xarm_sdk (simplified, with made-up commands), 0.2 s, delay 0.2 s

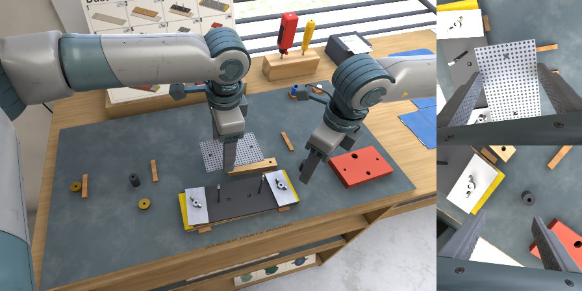R 433 -192 94, 0 0 -100, 50 -86 0, 73. L 520 15 124, 1 -1 -100, 100 -3 1, 87. Base. Camera 161 124 632, 59 -16 -79, -26 -96 0
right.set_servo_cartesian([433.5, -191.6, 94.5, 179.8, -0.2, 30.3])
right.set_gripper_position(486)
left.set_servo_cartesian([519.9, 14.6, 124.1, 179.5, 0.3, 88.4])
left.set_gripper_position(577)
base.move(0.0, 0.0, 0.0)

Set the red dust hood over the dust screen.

right.set_servo_cartesian([437.0, -299.3, 84.1, 180.0, -0.4, 72.2])
right.set_gripper_position(645)
left.set_servo_cartesian([492.0, 13.9, 143.7, 180.1, 0.2, 88.2])
left.set_gripper_position(502)
base.move(0.0, 0.1, 0.0)
